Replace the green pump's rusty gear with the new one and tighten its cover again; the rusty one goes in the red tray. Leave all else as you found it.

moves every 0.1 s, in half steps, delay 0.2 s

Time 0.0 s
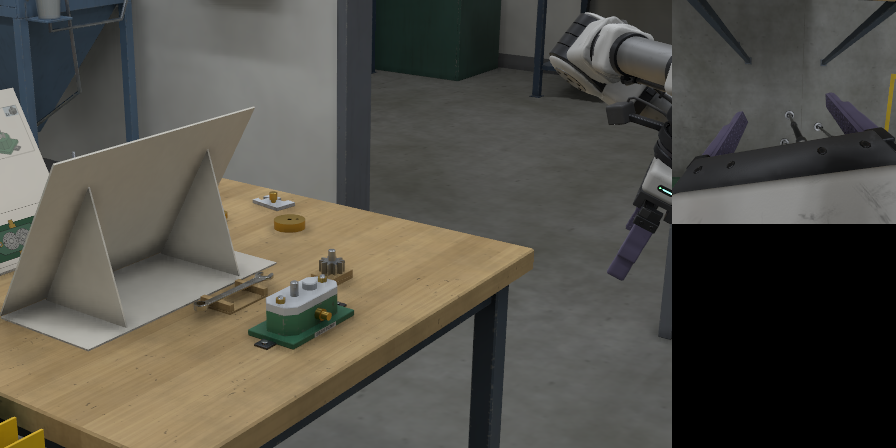C519 R588611559469591526540488591110e591566633

hold
B504501500
B514504500
B527508500
B541512500
B551515500
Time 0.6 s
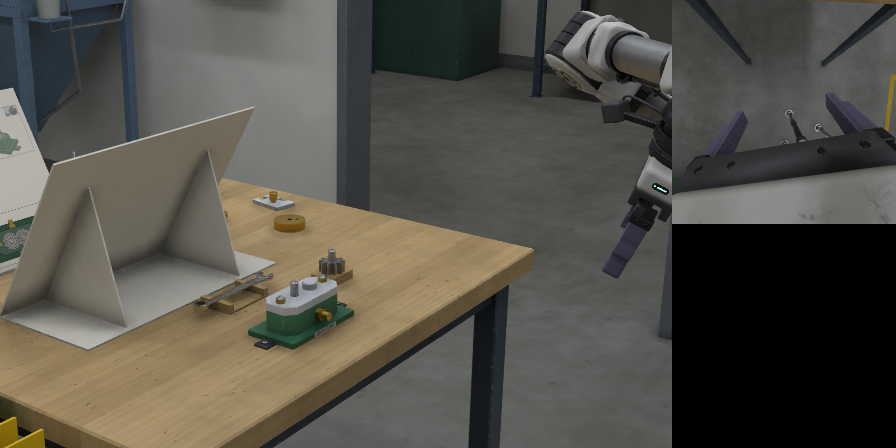C519 R585611561468591526540487591110e590566634

B558517501
B561518501
B560517500
B556516500
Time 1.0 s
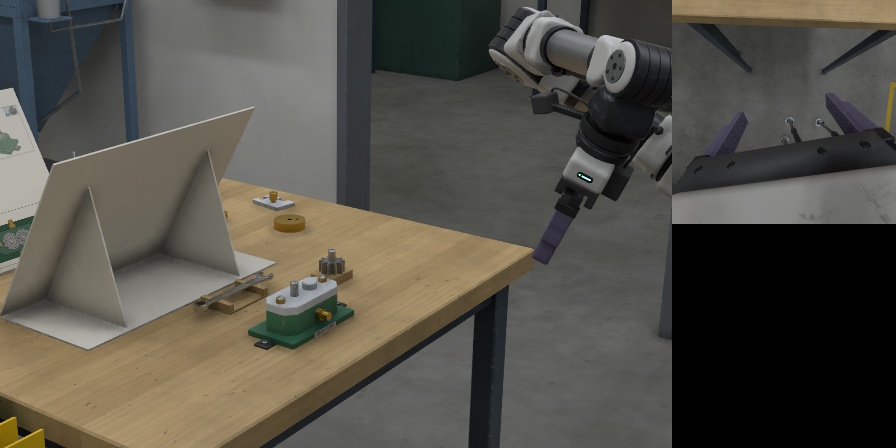C519 R566611573468591526539487591110e572566645

B549514500
B539511501
B526508500
B512504500
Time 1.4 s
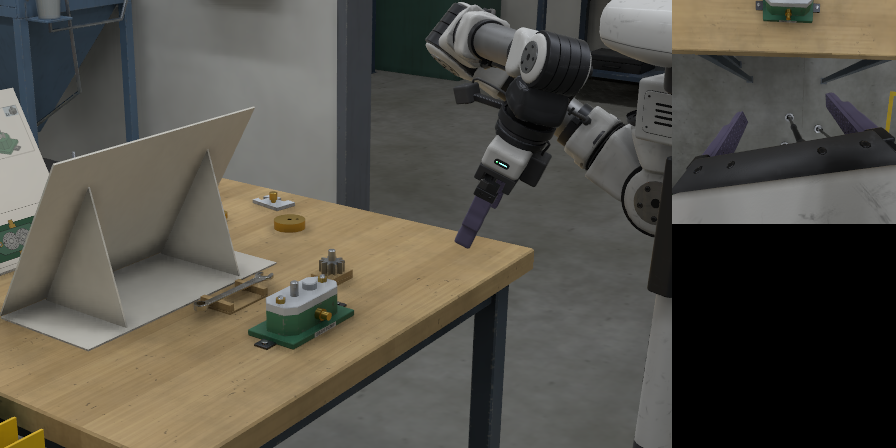C519 R546611586469591526539488591110e551566658

hold
hold
hold
hold
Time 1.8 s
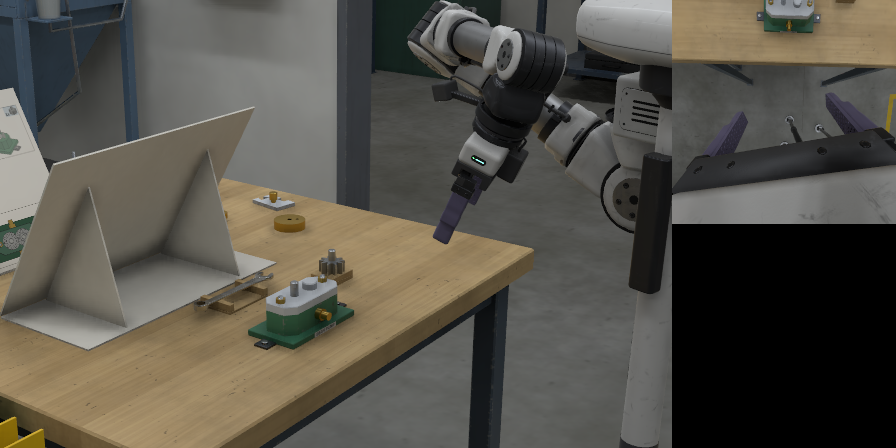C519 R542611589469591526539487591110e545566662

hold
hold
R477504512489504507500
R450508528479506515500
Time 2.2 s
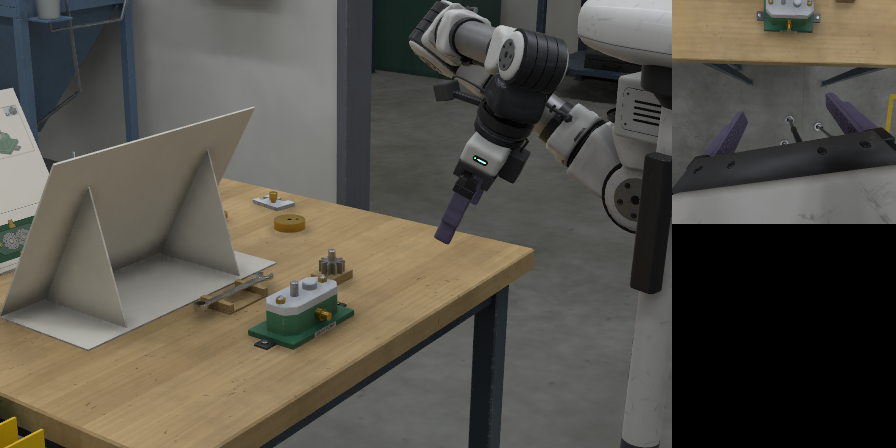C519 R542611589469591526539487591110e545566662

R430512546483508516500
R419512556496512514500e519536558
R414512560503514511500e517530545
R413514562505512510500e518524539
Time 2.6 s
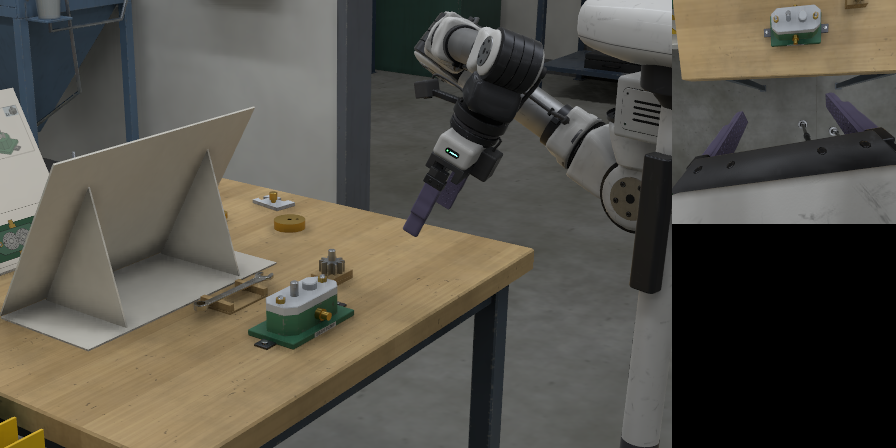C519 R531613596461590519544500590110e548572672

R412514564505512510500e520520536
R413514562505512510500e519516530
R413512562505512510500e516514524
R412512564508514510500e510512518
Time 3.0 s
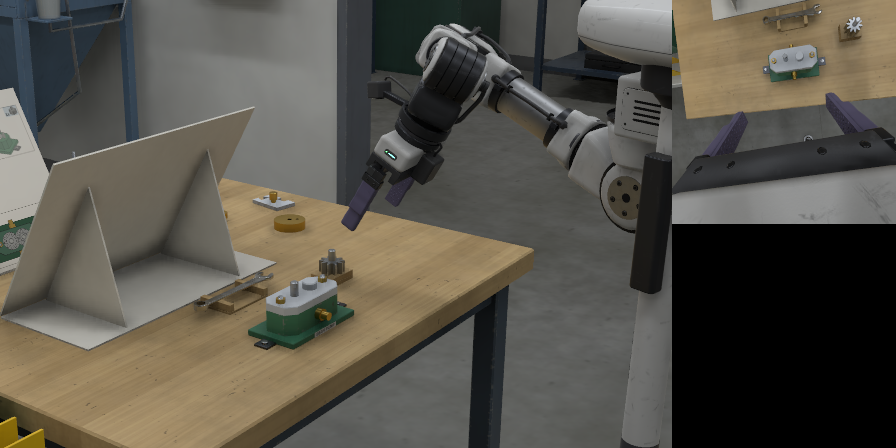C519 R513616609458587526553500585110e552577681

R412514564508514510500
R413514562507512511500
R417518560505512510500
R426522556506512509500
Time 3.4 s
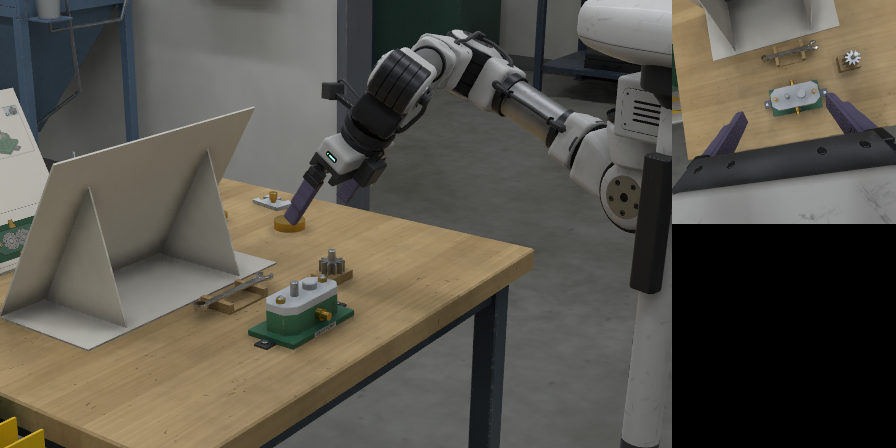C519 R495619623455582535561499580110e554580686

R452528537505510508500
R480532514504506505500
R495530501
R498524499
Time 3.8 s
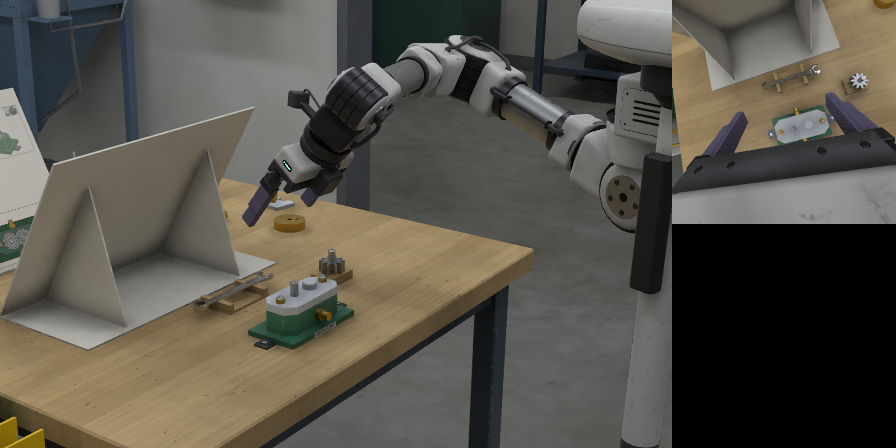C519 R483624633454579541567500575110e555582687

R500514500
hold
hold
hold
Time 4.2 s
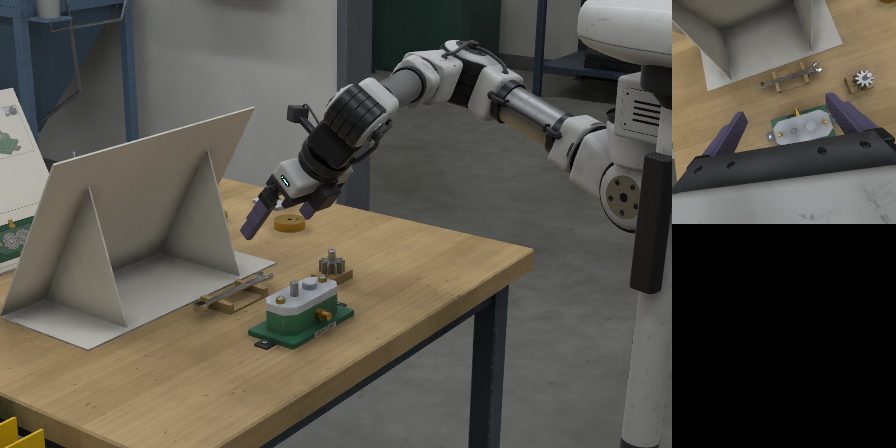C519 R483628633454578542567500574110e554584687

R515512509489522491460
R531526519479542480460e499496497
R536532522472552476460e504500505
R538532523469552479500e514494511
R537532520465552481500e521500520
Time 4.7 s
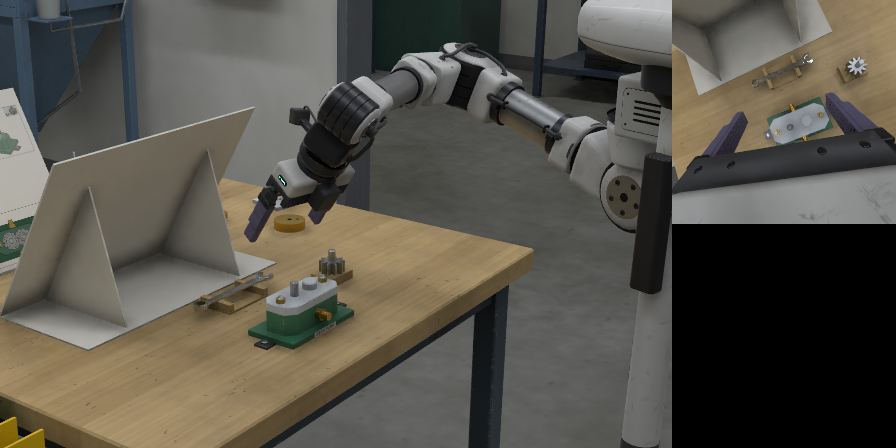C519 R486631635465584542577500564110e554585687

R536530517465552484500
R535530516463552487500
R530530516463552492460
R525530513465550495460
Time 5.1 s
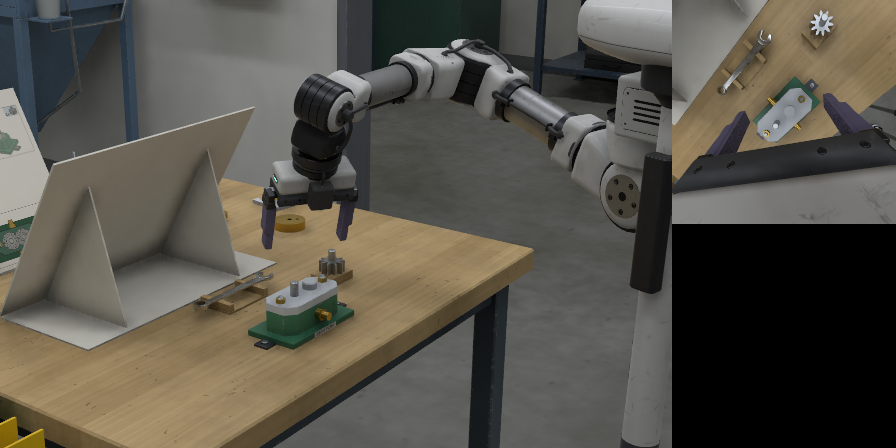C519 R494637639491595528595500530097e557585691

R519530507469546498460
R511526502479530499467
R503522499488512500500
hold
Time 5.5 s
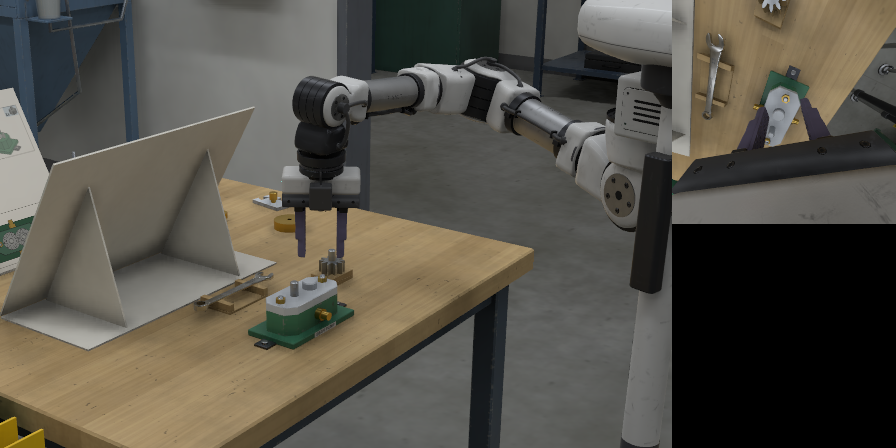C519 R499644641500600505600500494038e565594699

R500506500500500500500
hold
R500500500
R500502500
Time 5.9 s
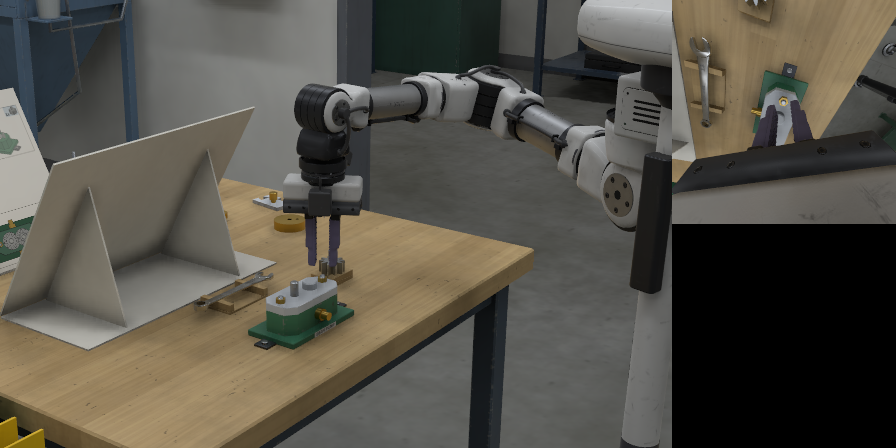C519 R500647641500600500599500488020e566597701

R500512500
R497524501
R497528501
R500524500
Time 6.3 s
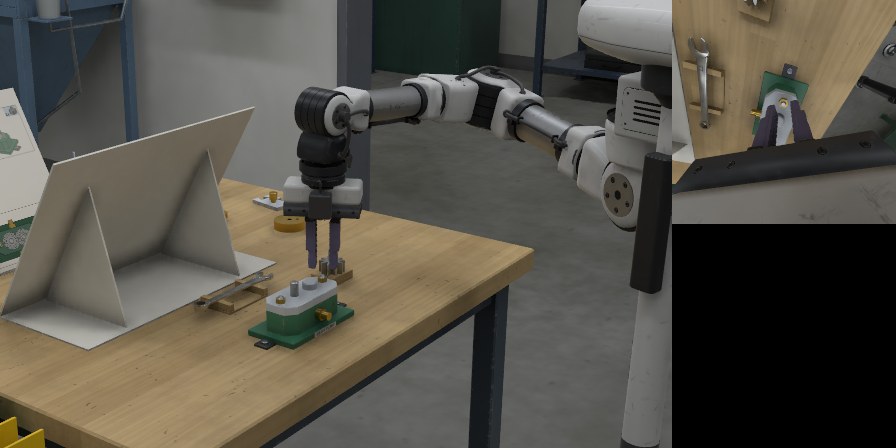C519 R500648641500600500599500489020e566598701

R500514500
R500506500
hold
R500500500500500500480
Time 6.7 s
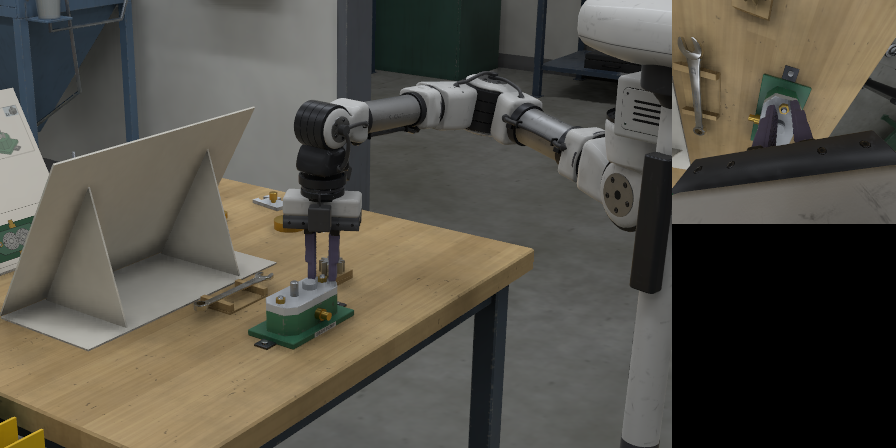C519 R499653641500600500599500489020e566600701

hold
hold
hold
hold
hold
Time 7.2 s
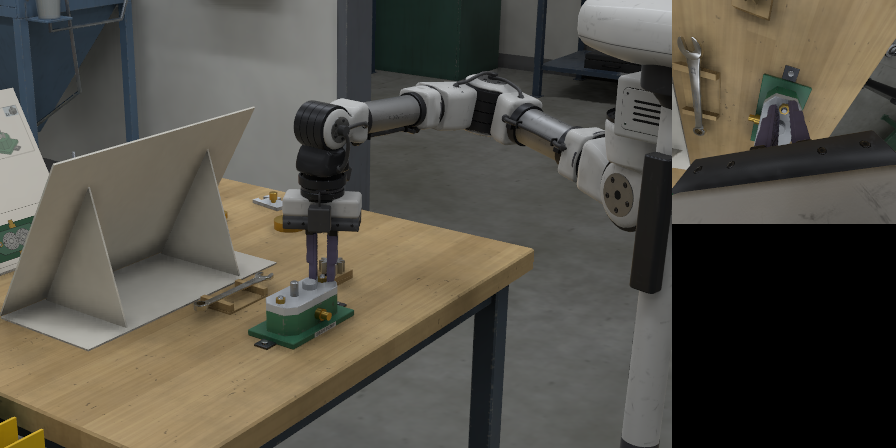C519 R499653641500600500599500489013e566600701

R500500500500494500500
R500500500500456500500
R500500500500416500500
R500500500500396500500e496520500
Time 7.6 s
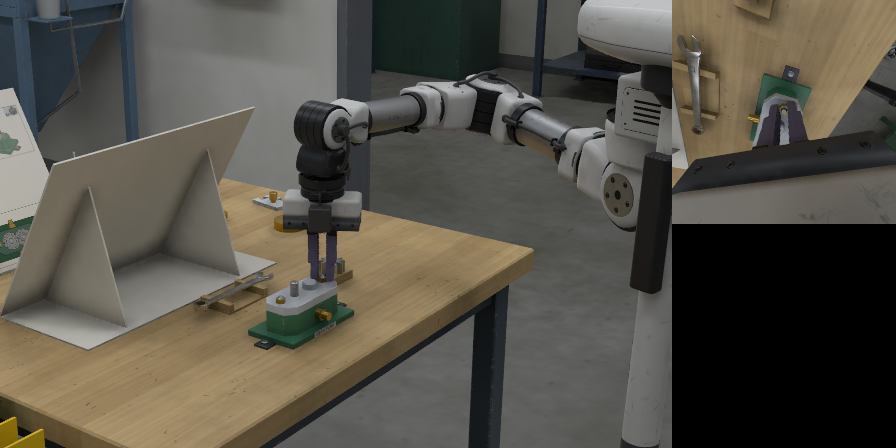C519 R499653641500600500600500493012e566600701

R500500500499392502500
R500500500499390502500
R500500500499390502500
R500500500499392502500
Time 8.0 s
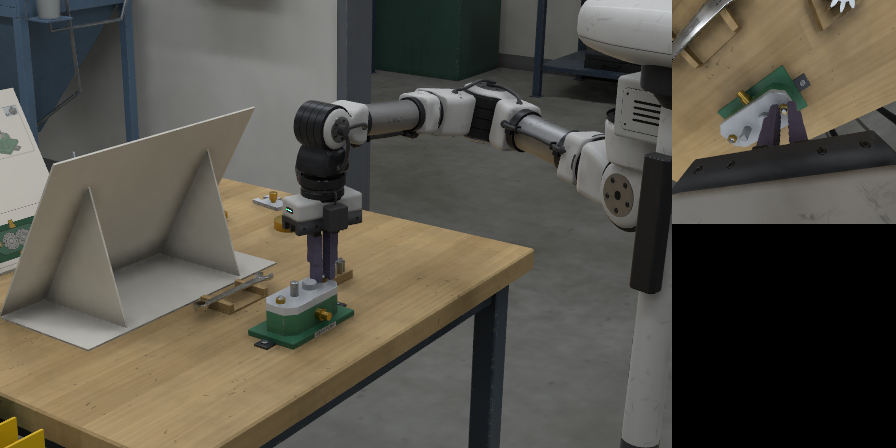C519 R499653641500600500578500563012e566603701

R500500500499392502500
R500500500499392502500e497516498
R500500500499390502500
R500500500499390502500
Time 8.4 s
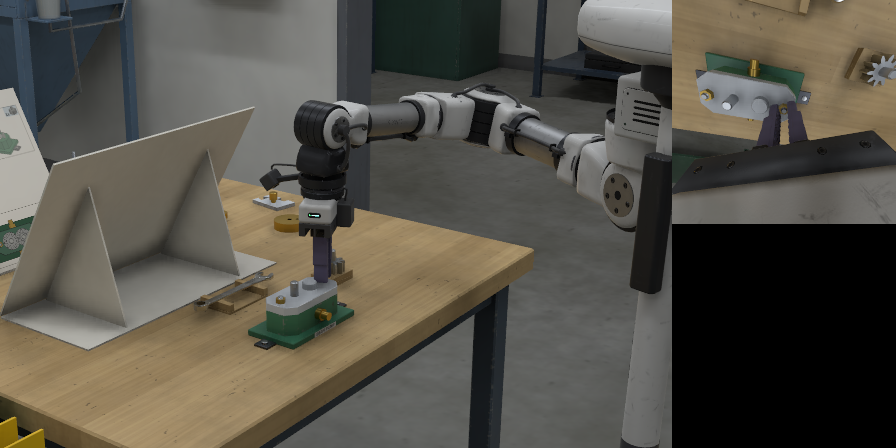C519 R499653641500600500510500599012e565605701

R500500500499392502500
R500500500499392502500
R500500500500390500500e502490501
R500500500502390501500e505480503
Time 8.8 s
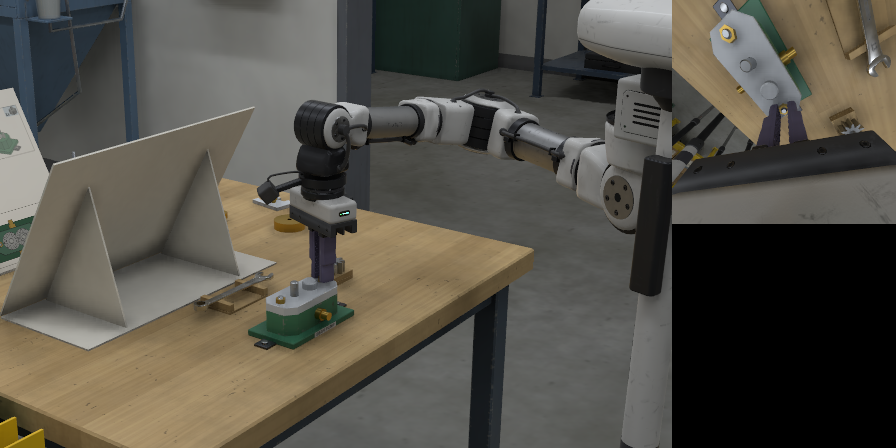C519 R499653641500600500437500577012e565608701

R500500500502392501500
R500500500500392500500
R500500500500390500500
R500500500500390500500
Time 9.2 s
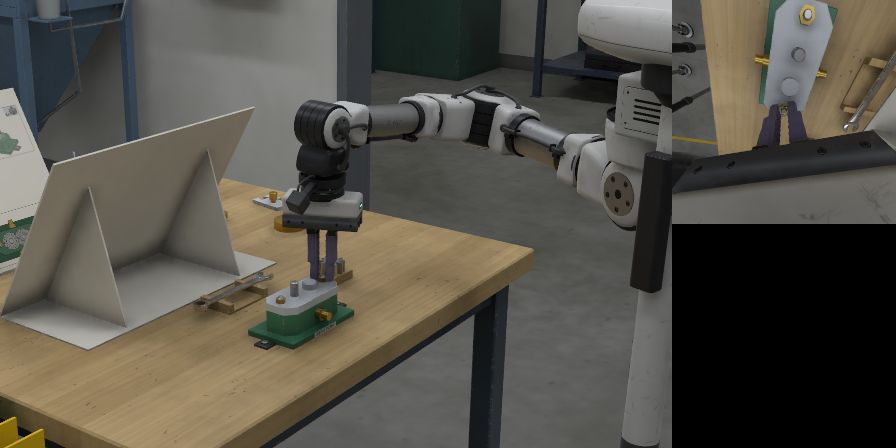C519 R499653641500600500400500509012e565606702

R500500500500392500500
R500500500499392502500
R500500500499392502500
R500500500500390500500e503478499
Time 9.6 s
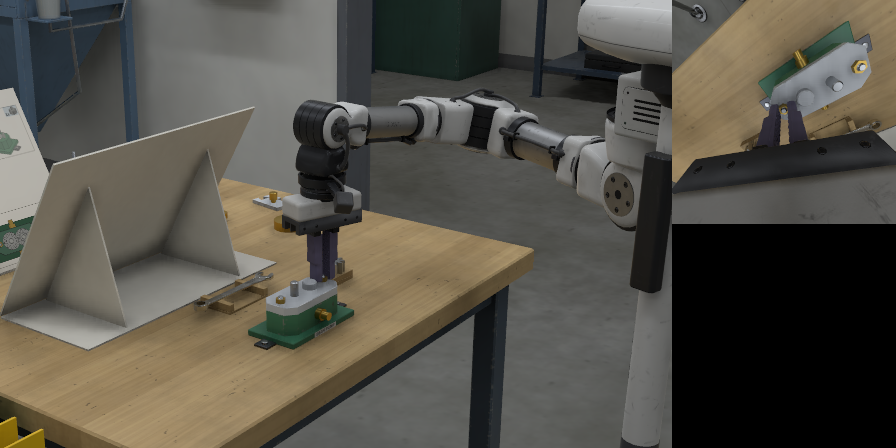C519 R499653641501600500423500436012e565607701

R500500500500390500500
R500500500502392501500
R500500500501398503500
R500500500499434502500
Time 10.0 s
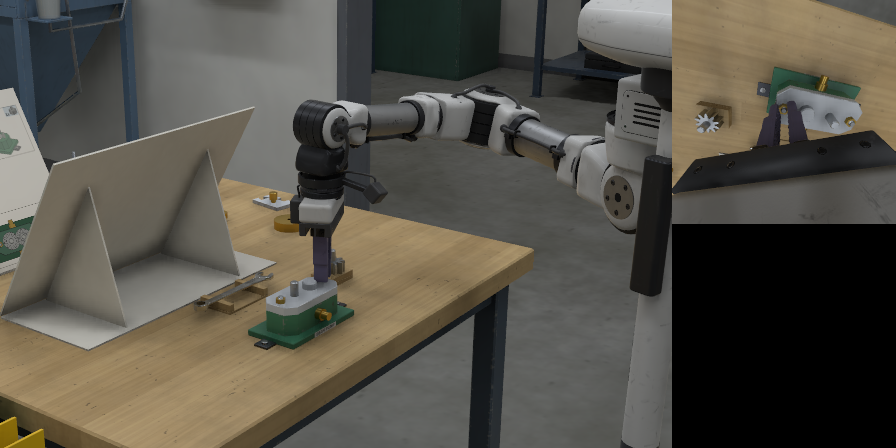C519 R499653641501600500492500400012e565606701

hold
R500500500500496500500
hold
R500500500500500500510
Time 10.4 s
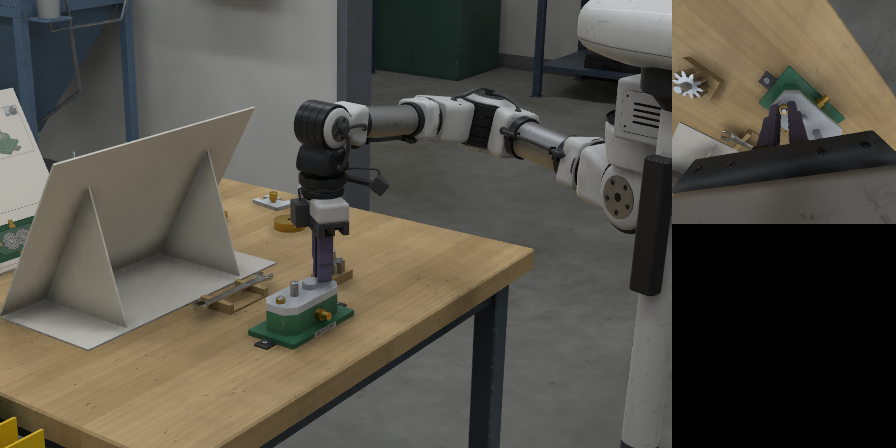C519 R499652641500600500530500405012e565607701

R500500500500500500507
hold
hold
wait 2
R500500500500508500500
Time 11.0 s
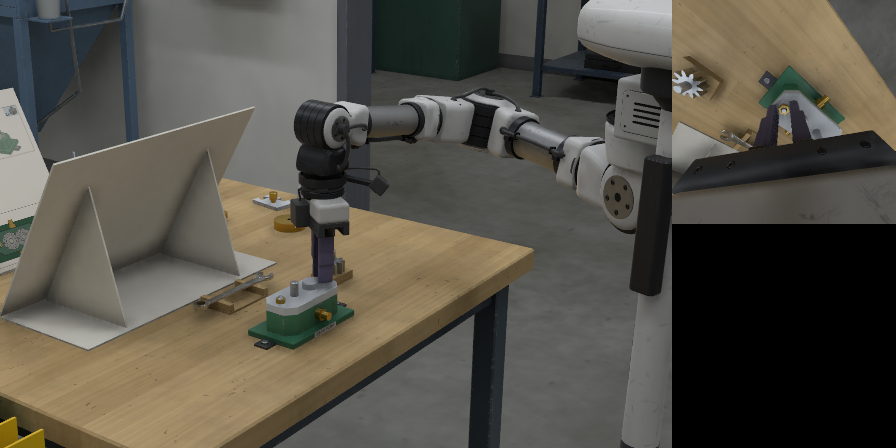C519 R499652641500600500531500405019e565607701

R500500500500546500500
R500500500500586500500
R500500500500606500500
R500500500498610499500
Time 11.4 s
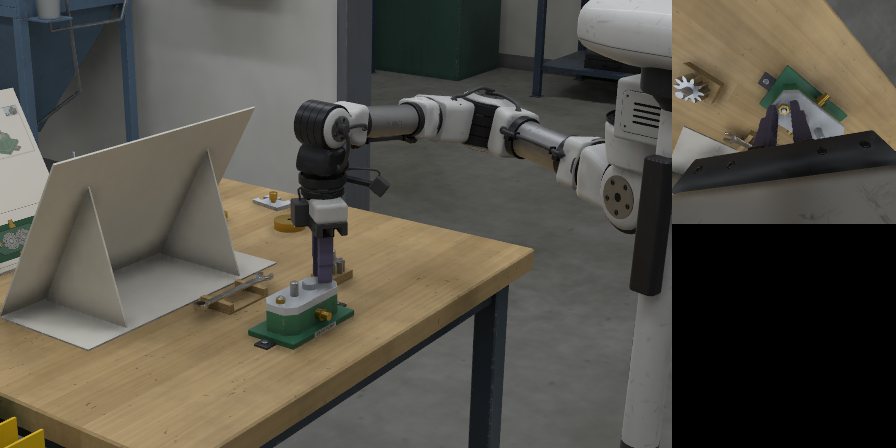C519 R499653641500600500518500402019e565606701

R497500501500612500500
R497500501500612500500
R500500500500612500500e502492501
R500500500498612499500
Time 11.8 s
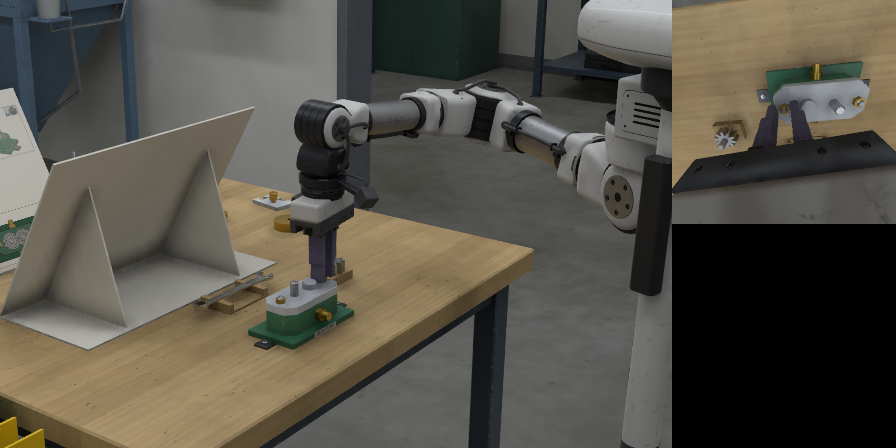C519 R499653641500600500443500418019e566603701

R498500499498610499500
R497500501500610500500
R500500500500612500500
R502500501500612500500
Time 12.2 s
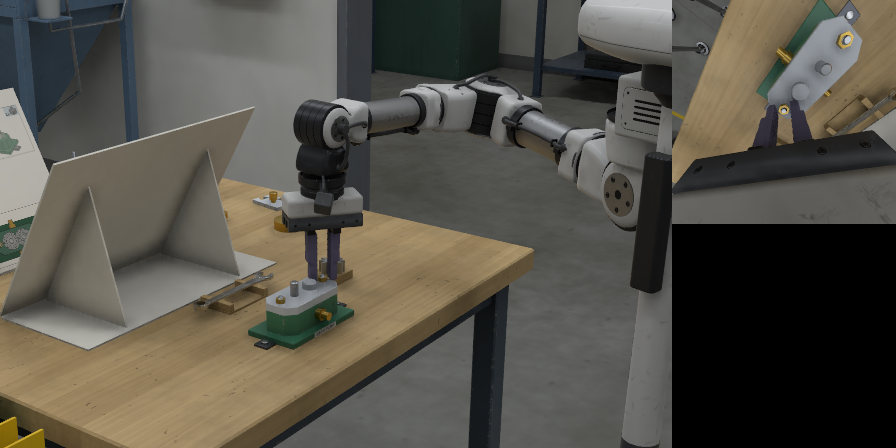C519 R499653641500600500401500484019e566601701

R500500500500612500500
R500500500500610500500
R500500500500610500500
R500500500498612499500e502484497
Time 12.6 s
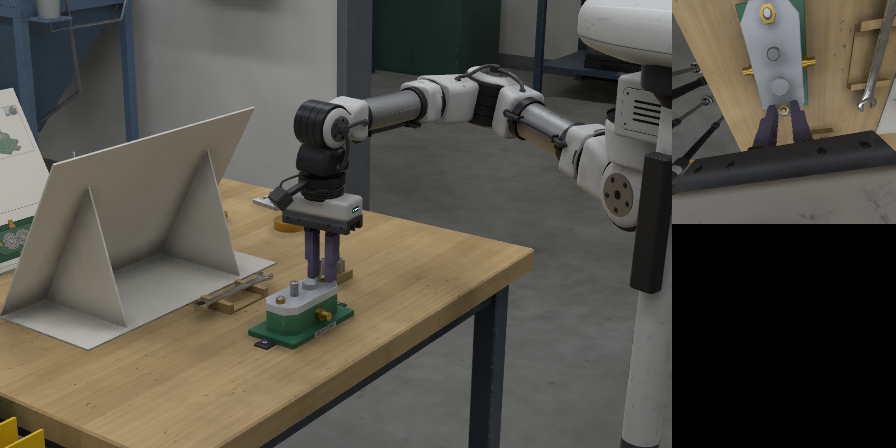C519 R499653641500600500420500560019e567596701

R500500500498612499500
R500500500500610500500
R500500500500610500500
R500500500500612500500e501478494
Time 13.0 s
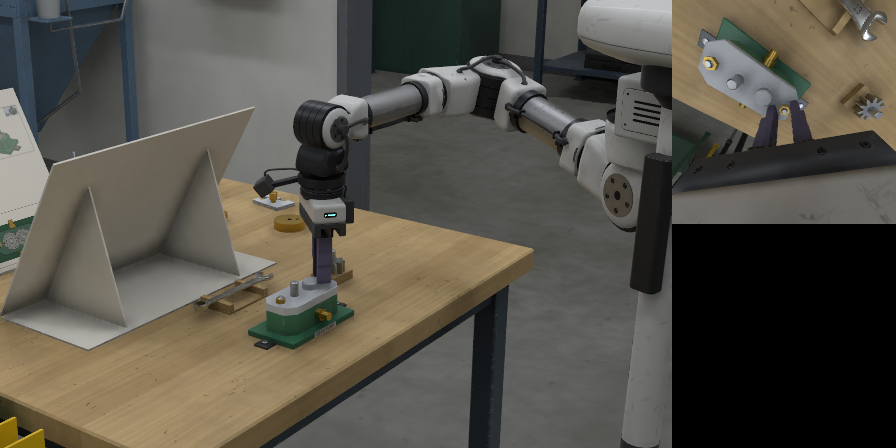C519 R499653641500600500488500599019e567592700

R495500501500612500500
R498500499500612500500
R500498500500612500500
R500498500500612500500e503482495
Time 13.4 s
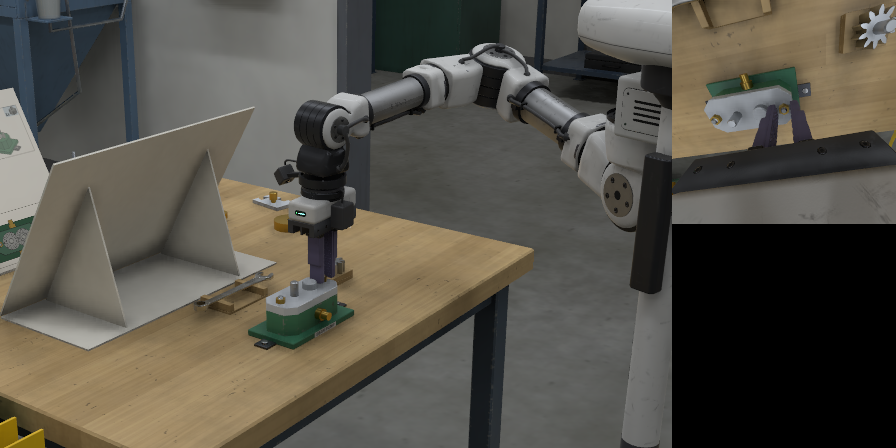C519 R499653641500600500563500577019e568587699

R496500502500610500500e499506502
R500502500500604500500e499506502
R500500500500566500500
R500498500500526500500
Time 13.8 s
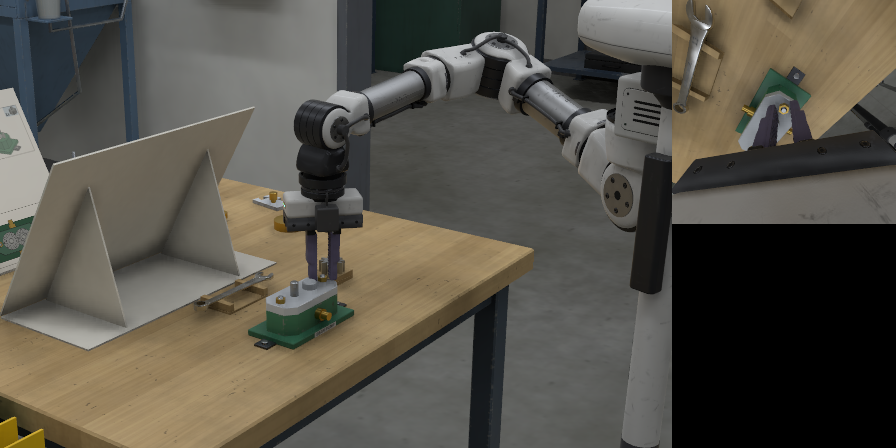C519 R499652641500600500600500508019e568584698

hold
R500500500500500500481
hold
hold
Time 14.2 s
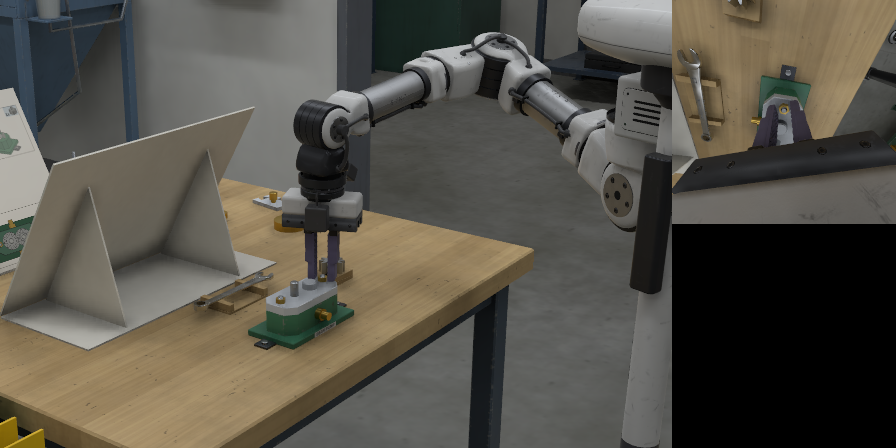C519 R499652641500600500598500478019e568583698

hold
hold
hold
R500500500500492500500
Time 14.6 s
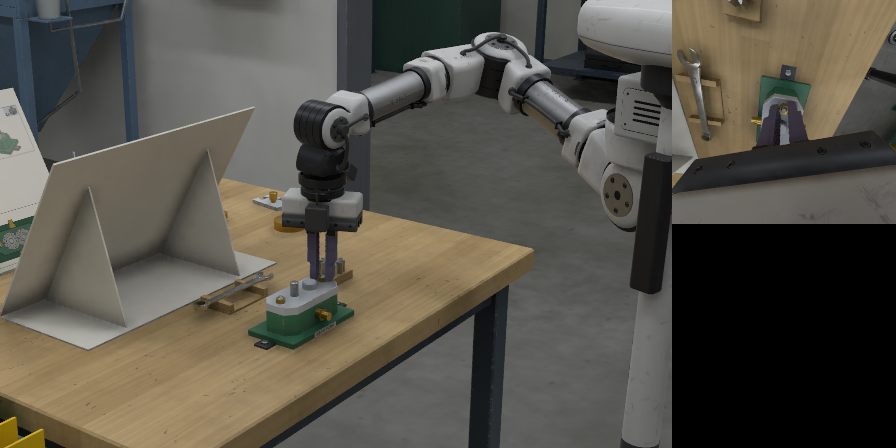C519 R499652641500600500598500478012e568583698

R500500500500456500500
R500500500500414500500
R500500500500394500500
R500500500499390502500
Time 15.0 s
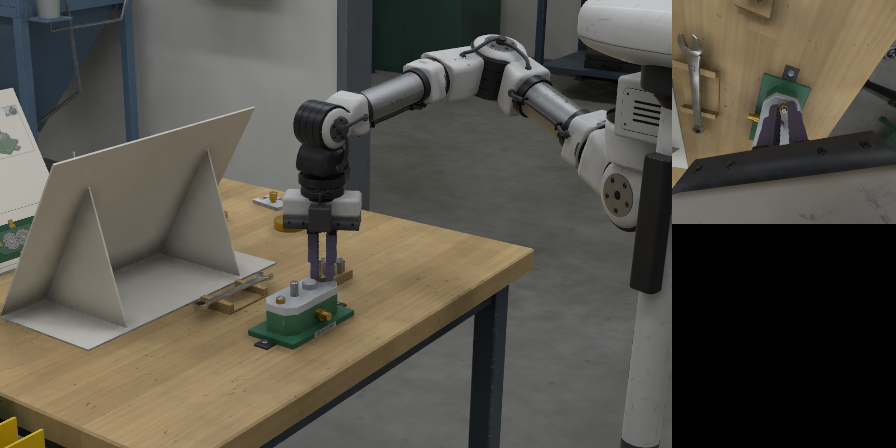C519 R499652641500600500600500499012e568584698

R500500500499388502500
R500500500499388502500
R500500500499390502500
R500500500499390502500
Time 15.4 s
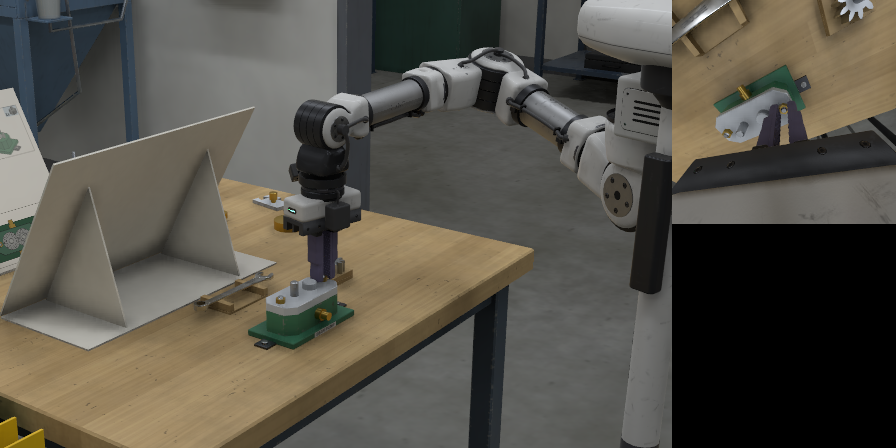C519 R499652641500600500570500572012e568589700

R498500499499388502500
R498500499499388502500
R498500499499390502500e497530505
R498500499501390503500
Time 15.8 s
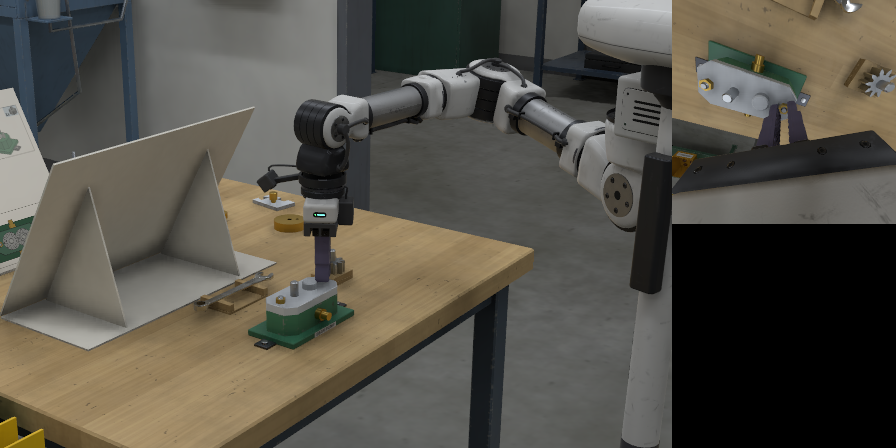C519 R500652641500600500497500600012e567594701

R498500499499388502500
R498500499499388502500
R498500499499388502500
R498500499499390502500
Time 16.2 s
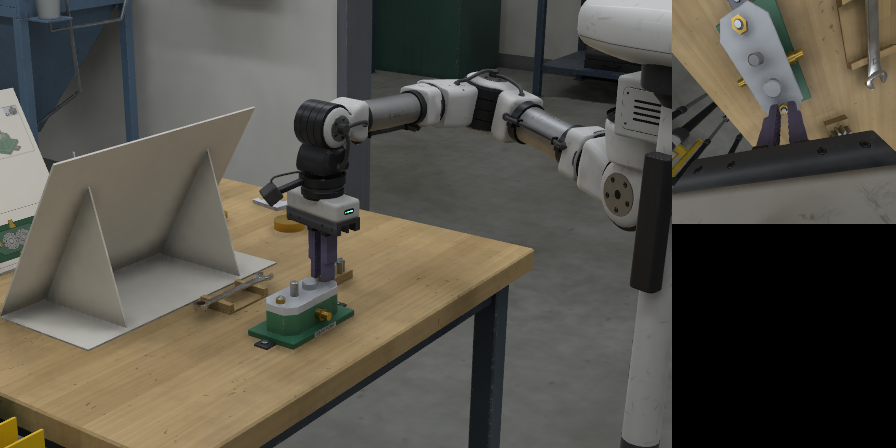C519 R499652641500600500426500567012e566599701

R498500499499390502500
R498500499499388502500
R500500500499388502500
R500500500499390502500
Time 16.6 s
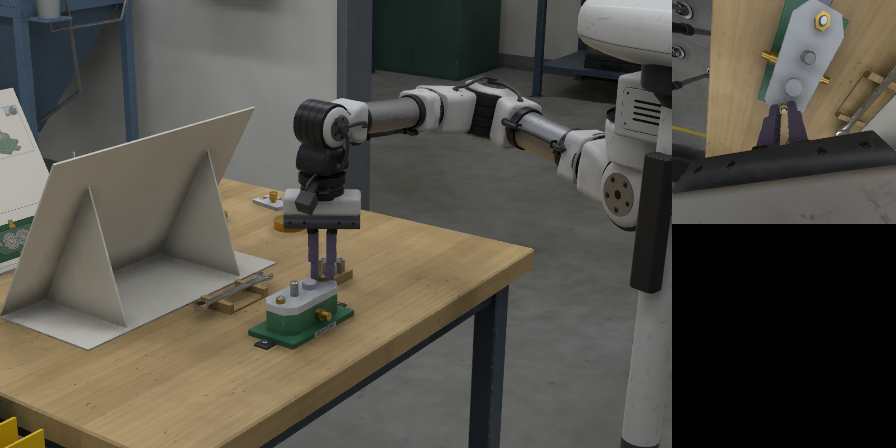C519 R499652641500600500400500493012e566602701

R500500500501390503500
R500500500501388503500
R500500500500388500500e497520501
R500500500500388500500
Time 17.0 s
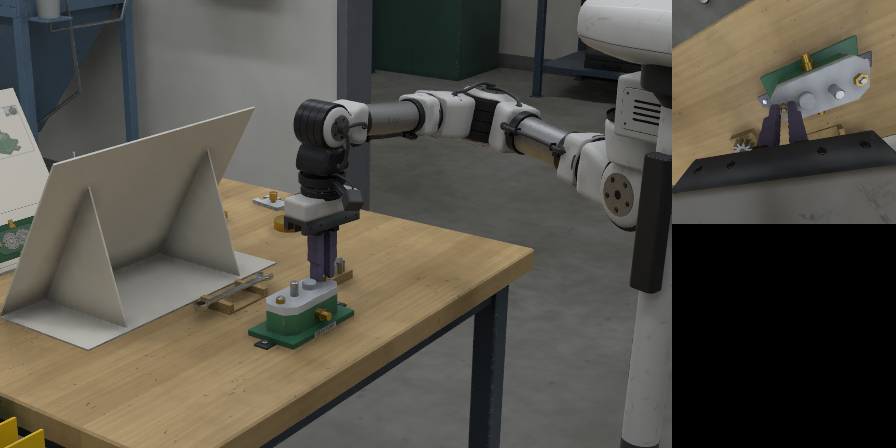C519 R499652641500600500436500423012e566605702

R500500500500390500500
R500500500502396501500
R500500500502434501500
R500500500500474500500
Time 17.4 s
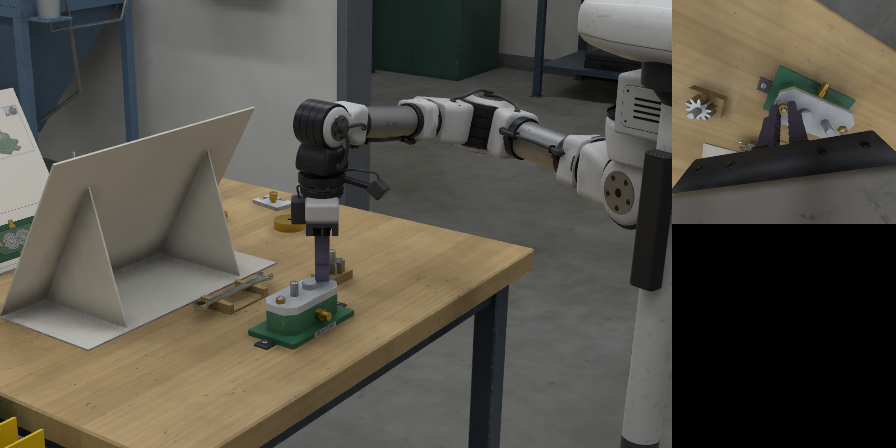C519 R499652641500600500510500401012e565608701

hold
hold
R500500500500500500510
R500500500500500500507
hold
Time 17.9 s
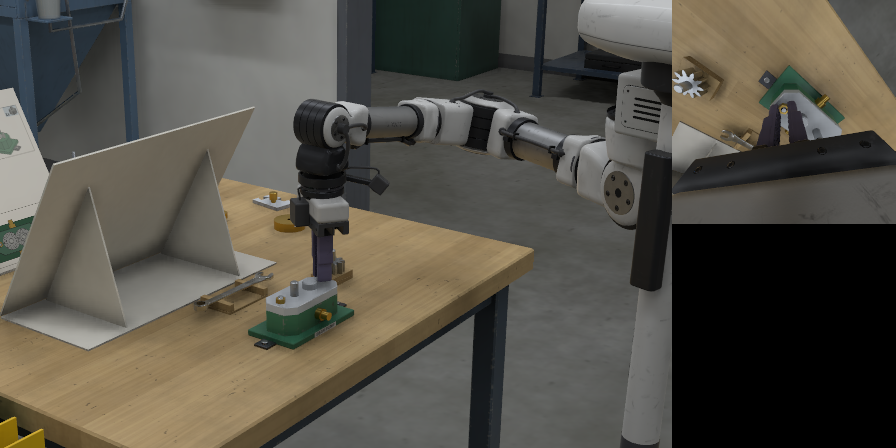C519 R499652641500600500530500405012e565608701

hold
R500500500500508500500
R500500500500546500500
R500500500500586500500
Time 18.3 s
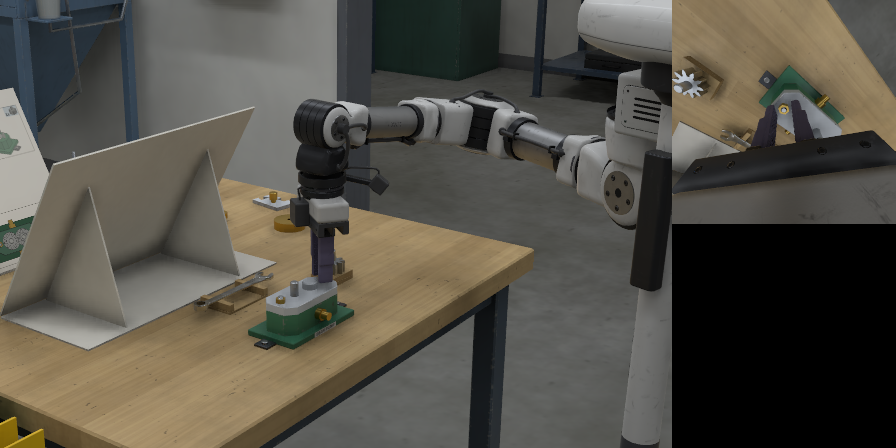C519 R499652641500600500530500405019e565608701

R500500500500606500500
R500500500500610500500e503496502
R497500501500612500500
R497500501498612499500
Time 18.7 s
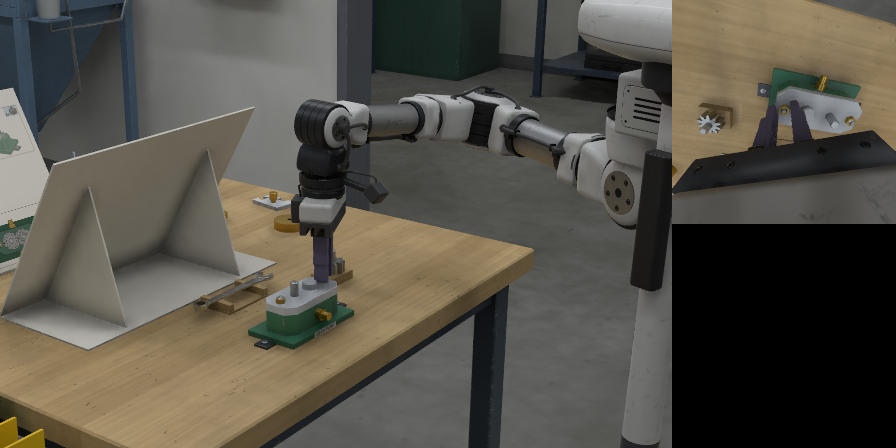C519 R500652641500600500470500404019e565606701

R500498500500612500500
R502500501500610500500
R498500499500610500500
R498500499500612500500
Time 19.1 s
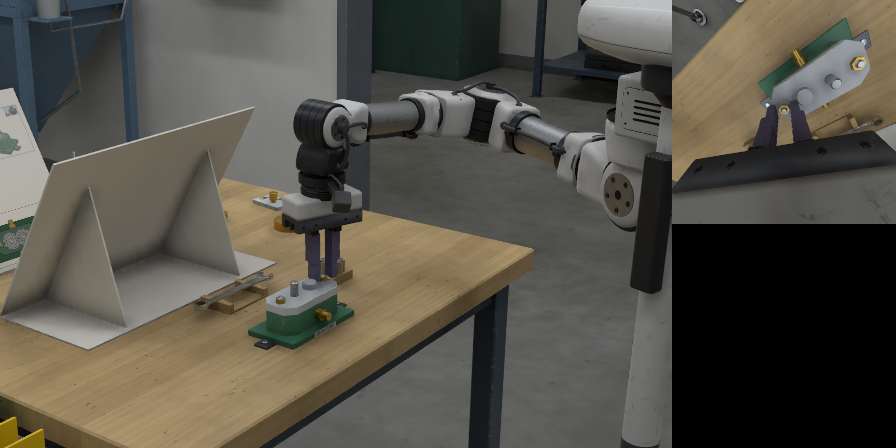C519 R500652641501600500410501456019e565604701

R500500500500612500500e505492503
R500500500499610502500
R500500500499610502500
R500500500498612499500
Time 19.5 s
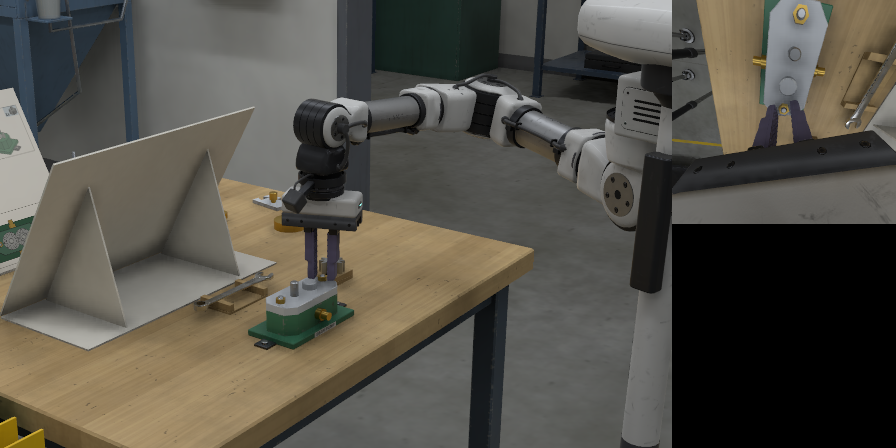C519 R499652641500600500406500534019e566601701

R500500500498612499500
R500500500500612500500
R500500500500610500500
R500500500498610499500
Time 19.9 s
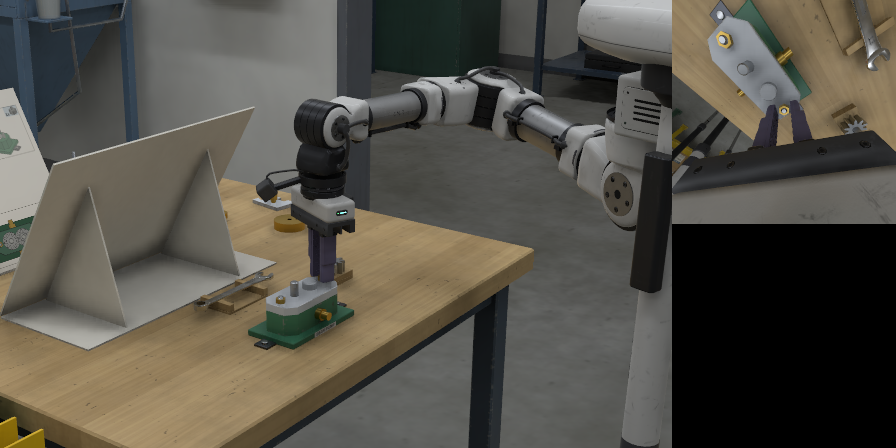C519 R499652641500600500459500591019e567598701

R500500500498612499500e502484497
R500500500500612500500
R496500502500612500500
R499500502501610498500
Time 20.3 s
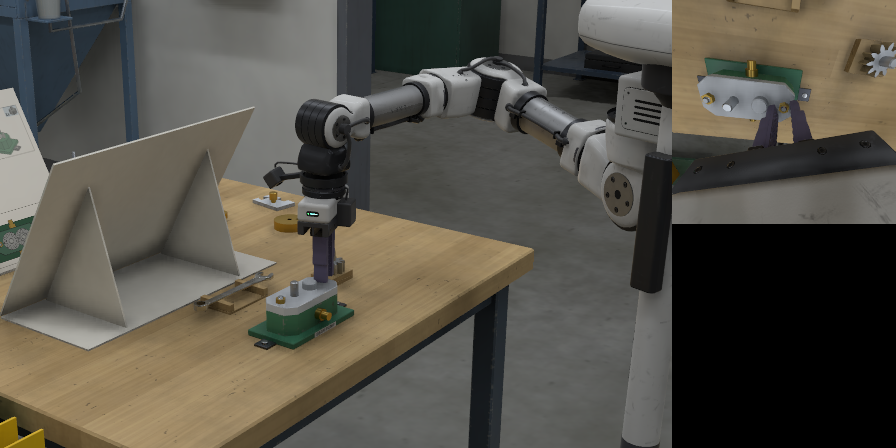C519 R500652641500600500538500593019e567593701

R500500500500610500500
R501500498500612500500e501480494
R497500501500612500500
R498500499498604499500
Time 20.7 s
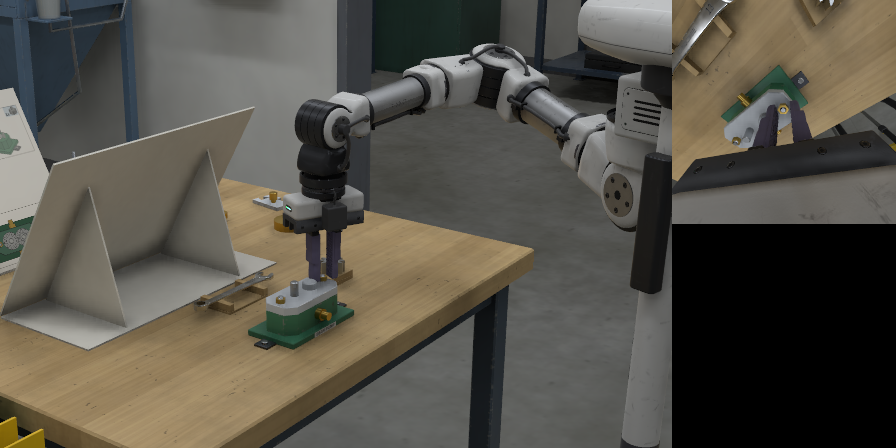C519 R500652641500600500593500537019e568588699

R500500500498566499500
R500500500500526500500
hold
R500500500500500500481
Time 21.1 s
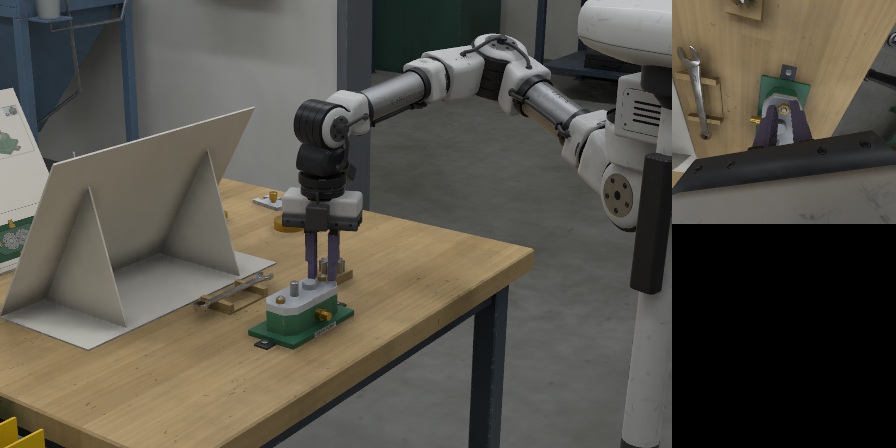C519 R499652641500600500598500479019e568584698

hold
hold
hold
hold
hold
